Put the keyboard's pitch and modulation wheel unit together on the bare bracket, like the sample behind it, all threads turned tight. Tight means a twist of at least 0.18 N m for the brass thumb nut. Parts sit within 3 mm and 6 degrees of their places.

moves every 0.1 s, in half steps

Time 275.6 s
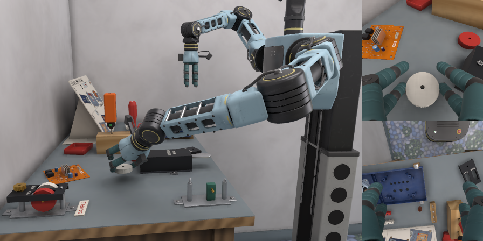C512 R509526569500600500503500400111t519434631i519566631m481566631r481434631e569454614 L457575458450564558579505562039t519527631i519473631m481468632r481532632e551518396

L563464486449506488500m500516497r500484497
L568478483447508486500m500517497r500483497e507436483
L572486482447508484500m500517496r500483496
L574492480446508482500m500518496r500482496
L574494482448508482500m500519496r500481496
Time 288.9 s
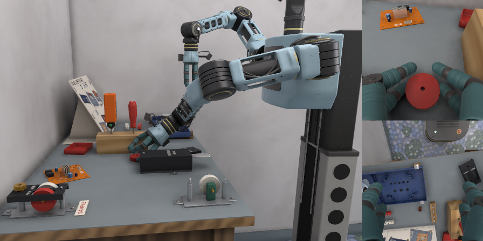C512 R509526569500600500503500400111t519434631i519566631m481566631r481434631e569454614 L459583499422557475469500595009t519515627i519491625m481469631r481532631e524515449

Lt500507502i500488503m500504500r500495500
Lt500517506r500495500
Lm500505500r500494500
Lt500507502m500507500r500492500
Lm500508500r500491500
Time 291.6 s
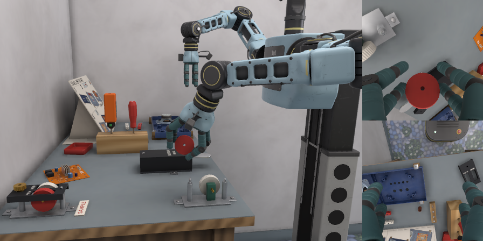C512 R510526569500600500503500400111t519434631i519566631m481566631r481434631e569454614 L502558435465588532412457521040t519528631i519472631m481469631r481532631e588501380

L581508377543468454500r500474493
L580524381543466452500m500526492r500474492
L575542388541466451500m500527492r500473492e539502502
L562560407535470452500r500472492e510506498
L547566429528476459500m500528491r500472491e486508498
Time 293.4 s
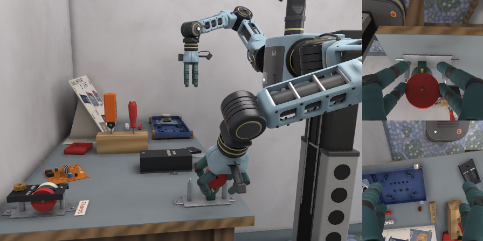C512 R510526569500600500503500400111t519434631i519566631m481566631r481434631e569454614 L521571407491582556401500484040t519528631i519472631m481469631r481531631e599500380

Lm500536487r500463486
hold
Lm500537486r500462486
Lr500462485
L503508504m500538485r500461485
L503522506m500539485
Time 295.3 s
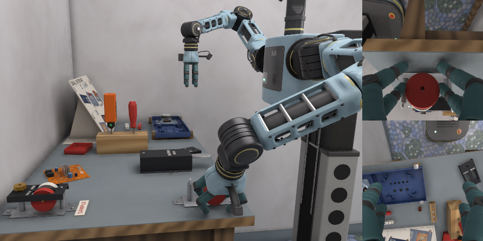C512 R510526569500600500503500400111t519434631i519566631m481566631r481434631e569454614 L521583410491582556401500484040t519528631i519472631m481469631r481531631e594502380

L500498512
L500498514
L501498516
L501498516
L499498516
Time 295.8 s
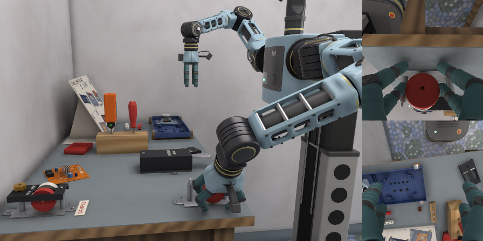C512 R510526569500600500503500400111t519434631i519566631m481566631r481434631e569454614 L521583412492582557401500485040t519528631i519472631m481469631r481531631e593502380

L499500516
L499500516
hold
L501498508
hold
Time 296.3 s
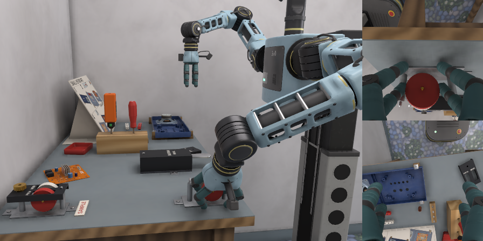C512 R510526569500600500503500400111t519434631i519566631m481566631r481434631e569454614 L520583415491582557401500485040t519528631i519472631m481469631r481531631e593502380

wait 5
L503498504
hold
hold
Lm500516497r500484497
Lm500483500r500517500
Lm500482500r500518500
Lm500482499r500518499
Lm500491499r500507499
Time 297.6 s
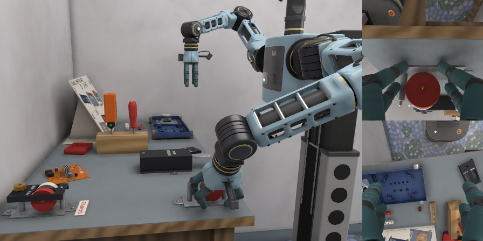C512 R510526569500600500503500400111t519434631i519566631m481566631r481434631e569454614 L520583415492582557401500485040t519528631i519472631m481454632r481546632e593502380

Lm500502499r500497499
Lm500506500r500494500
Lm500506500r500494500
Lm500504500
hold
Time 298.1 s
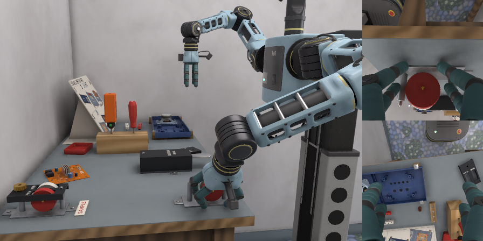C512 R510526569500600500503500400111t519434631i519566631m481566631r481434631e569454614 L520583415492582557401500485040t519528631i519472631m481458631r481542631e593502380

hold
L504494485t500517500i500483500m500498500r500503500
L507486470498502500500t500519500i500482500m500496500r500505500
L506456465494506503500
L504426475489514508500m500497500r500503500
L499402508484522511500t500502500
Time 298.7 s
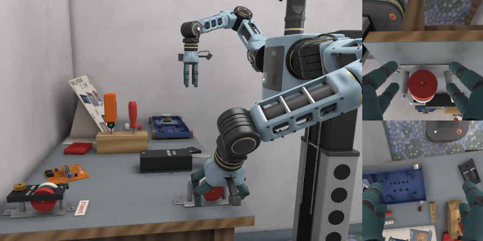C512 R509526569500600500503500400111t519434631i519566631m481566631r481434631e569454614 L521577410492583555401498488075t519546631i519455631m481455631r481546631e596501380

L493398546480530513500
L486418587478534514500
L478446615478536514500
L475472634480536513500
L474488640482534511500
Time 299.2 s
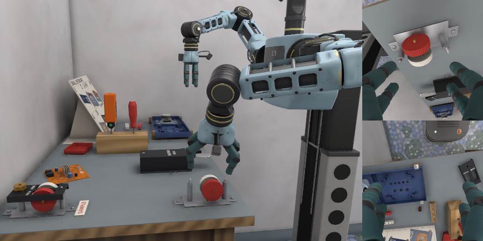C512 R510526569500600500503500400111t519434631i519566631m481566631r481434631e569454614 L518563426495590543401489511076t519547631i519454631m481454631r481546631e593500380

L475494644482532511500e392512508
Re498496500 L475498644482532511500e377508518
L473498646482532511500e367504528
L475498644484532511500e356502548
L475498644483532509500
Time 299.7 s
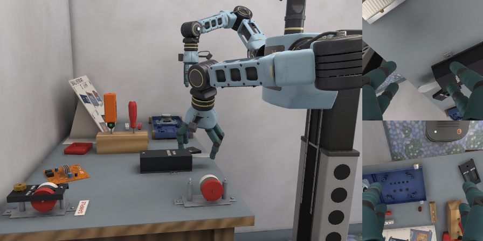C512 R510526569500600500503500400111t519434631i519566631m481566631r481434631e569454614 L512563455497595531408485535076t519547631i519454631m481454631r481546631e568502384

L475498644483532509500
L475498644483532507500
L475498644483532507500
L475498644483532505500
L475500644485534505500e391492639
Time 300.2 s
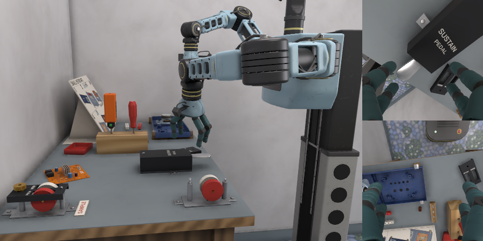C512 R509526569500600500503500400111t519434631i519566631m481566631r481434631e569454614 L506563483499598519419488557076t519547631i519454631m481454631r481546631e539502403

L475502644485534505500
L475510642483536505500
L477530629481538505500
L482556612480540503500
L488578575482536503500
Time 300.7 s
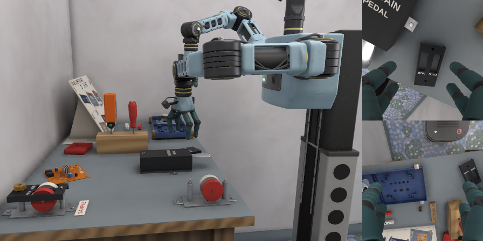C512 R509526569500600500503500400111t519434631i519566631m481566631r481434631e569454614 L501567510500600506436496577076t519547631i519454631m481454631r481546631e524502434

L494586539486530502500
L500566510
hold
L501514496
L502504498500502500500
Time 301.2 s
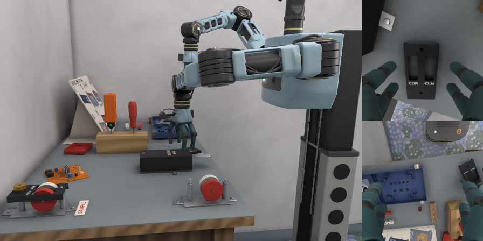C512 R509526569500600500503500400111t519434631i519566631m481566631r481434631e569454614 L500578515500600500447500585076t519547631i519454631m481454631r481546631e523507444

hold
hold
L502500498
L501502496
L501506496
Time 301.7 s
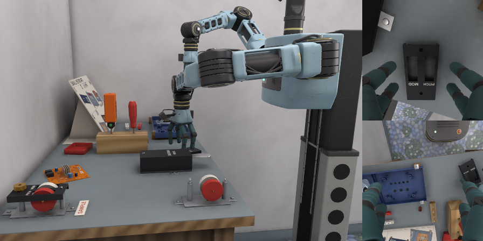C512 R509526569500600500503500400111t519434631i519566631m481566631r481434631e569454614 L500579515500600499447501585076t519547631i519454631m481454631r481546631e523507444

L501510496
L501514496
L501514496502500500500
L501514496
L501514494
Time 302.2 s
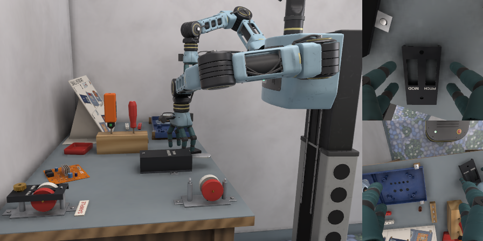C512 R509526569500600500503500400111t519434631i519566631m481566631r481434631e569454614 L500582515500600500448500585076t519547631i519454631m481454631r481546631e523509444

L501514496
L501514496
L502514498
L504514497
L504514497
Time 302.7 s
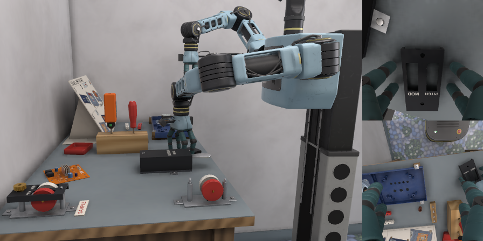C512 R509526569500600500503500400111t519434631i519566631m481566631r481434631e569454614 L500585515500600500447500585076t519547631i519454631m481454631r481546631e523510444

L504512497
hold
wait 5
L501498496
hold
hold
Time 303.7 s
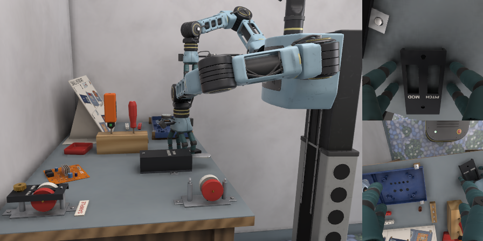C512 R509526569500600500503500400111t519434631i519566631m481566631r481434631e569454614 L500586514500600500447500585076t519547631i519454631m481454631r481546631e523511444

L501500496
hold
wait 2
Lt500488500i500511500m500512500r500488500
hold
Lt500488500i500511500m500512500r500488500
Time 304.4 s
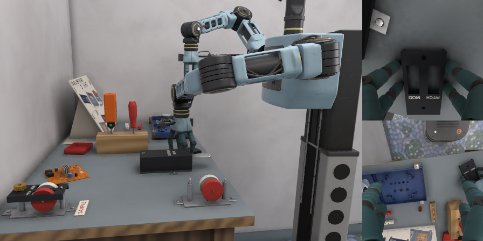C512 R510526569500600500503500400111t519434631i519566631m481566631r481434631e569454614 L500586514500600500447500585059t519537631i519461631m481463631r481537631e523511443

Lt500499500i500502500m500501500r500499500
Lt500495499i500508499m500508499r500492499
Lt500490498i500516497m500516497r500484497
Lt500486498i500521496m500522496r500479496
Lt500488498
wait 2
L502482498
L503462495500494500500
L504432487500474500500
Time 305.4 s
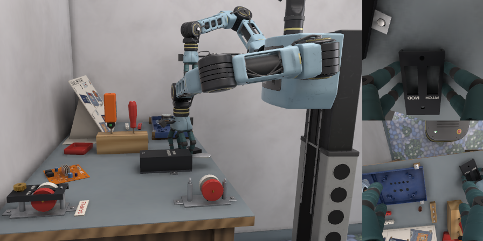C512 R509526569500600500503500400111t519434631i519566631m481566631r481434631e569454614 L500584514500600500447500585054t519534631i519464631m481465631r481535631e523510443

L508410474500452500500
L511400454500428500500
L516402435500410500500
L520420412500398500500
L523442393500394498500
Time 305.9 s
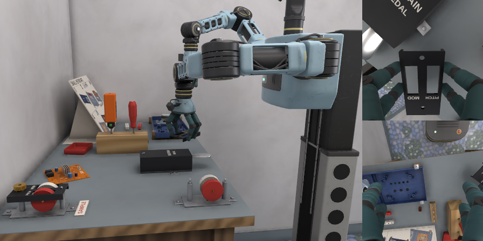C512 R509526569500600500503500400111t519434631i519566631m481566631r481434631e569454614 L502566505499600501414499551054t519534631i519464631m481465631r481535631e525501431

L526466376500394498500e544476385
L529482368500396498500
L530492363500398498500
L532498361500398498500
L532500361500398498500
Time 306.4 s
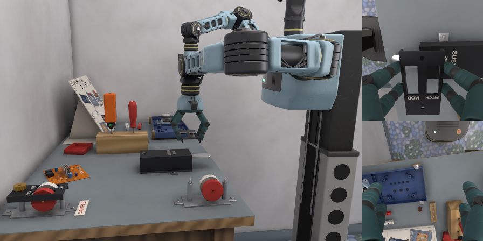C512 R510526569500600500503500400111t519434631i519566631m481566631r481434631e569454614 L507562479499600501402499481054t519534631i519464631m481465631r481535631e536498408

L532500361500398498500
L530500361499398496500
L530500361499400496500
L530502361497398496500e614500429
L532504363498398498500
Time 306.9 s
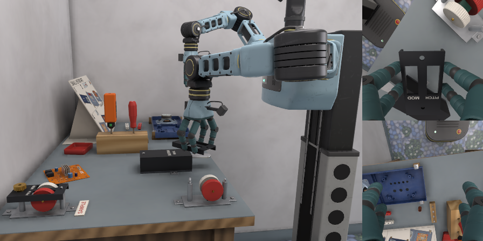C512 R510526569500600500503500400111t519434631i519566631m481566631r481434631e569454614 L512562451499600501437501422054t519534631i519464631m481465631r481535631e557499389

L530510363498396498500
L531520367500398498500
L526536386500406498500
L522546409498420500500
L515538443498446500500
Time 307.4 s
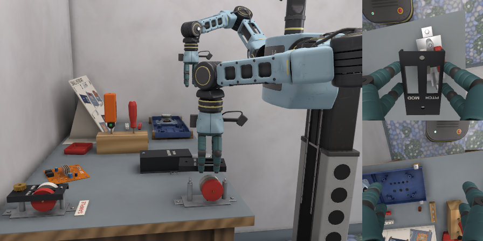C512 R510526569500600500503500400111t519434631i519566631m481566631r481434631e569454614 L518567427500600501500501400054t519534631i519464631m481465631r481535631e579501381

L507522470
hold
hold
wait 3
L502498502
L503498504
